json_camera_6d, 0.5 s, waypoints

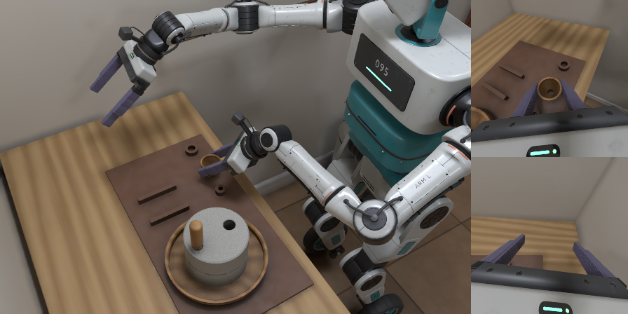R -338 -135 1182, -69 66 30, -39 -69 61, 128. L -74 19 1302, -66 25 71, 41 -67 62, 57. Base. Camera 1869, 2 -67 -74
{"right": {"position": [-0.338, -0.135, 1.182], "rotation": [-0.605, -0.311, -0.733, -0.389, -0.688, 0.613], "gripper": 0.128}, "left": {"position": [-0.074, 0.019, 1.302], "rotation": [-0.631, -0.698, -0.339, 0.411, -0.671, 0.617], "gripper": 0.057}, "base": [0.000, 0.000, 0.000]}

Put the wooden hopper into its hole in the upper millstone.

{"right": {"position": [-0.338, -0.135, 1.182], "rotation": [-0.605, -0.310, -0.733, -0.389, -0.688, 0.612], "gripper": 0.128}, "left": {"position": [-0.043, 0.041, 1.116], "rotation": [-0.678, -0.597, -0.428, 0.216, -0.719, 0.660], "gripper": 0.046}, "base": [0.000, 0.000, 0.000]}
